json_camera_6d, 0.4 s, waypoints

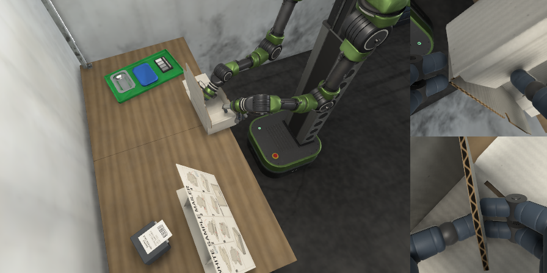R -35 -199 1413, -46 31 83, 33 -81 48, 0, tips 0 -5 124, 12 8 129, -12 10 129. L 146 -118 1287, -14 20 97, -95 -31 -7, 60, tips 0 40 142, 12 -37 142, -12 -37 142. Base. Camera 1114, -5 -52 -86
{"right": {"position": [-0.035, -0.199, 1.413], "rotation": [-0.823, -0.497, -0.275, 0.329, -0.812, 0.481], "gripper": 0.000, "thumb": [0.000, -0.005, 0.124], "index": [0.012, 0.008, 0.129], "middle": [-0.012, 0.010, 0.129]}, "left": {"position": [0.146, -0.118, 1.287], "rotation": [-0.286, 0.928, -0.239, -0.947, -0.311, -0.075], "gripper": 0.060, "thumb": [0.000, 0.040, 0.142], "index": [0.012, -0.037, 0.142], "middle": [-0.012, -0.037, 0.142]}, "base": [0.000, 0.000, 0.000]}

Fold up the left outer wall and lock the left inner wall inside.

{"right": {"position": [-0.032, -0.195, 1.424], "rotation": [-0.826, -0.495, -0.269, 0.330, -0.812, 0.482], "gripper": 0.000, "thumb": [0.000, 0.005, 0.118], "index": [0.012, -0.005, 0.122], "middle": [-0.012, -0.004, 0.122]}, "left": {"position": [0.136, -0.103, 1.280], "rotation": [-0.490, 0.704, -0.514, -0.841, -0.537, 0.066], "gripper": 0.070, "thumb": [0.000, 0.044, 0.144], "index": [0.012, -0.042, 0.144], "middle": [-0.012, -0.042, 0.145]}, "base": [0.000, 0.000, 0.000]}
